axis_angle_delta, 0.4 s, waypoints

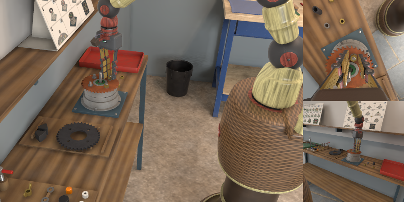R 659 -47 125, -1 0 -100, -91 42 0, 24. Base. Camera 373 1166 800, 7 -84 -54, -99 -12 6

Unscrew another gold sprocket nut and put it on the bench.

position: -0.1 0.0 0.0; rotation: 0.04 0.06 -1.00 3.8; gripper: 1.1
base: 0.0 0.0 0.0
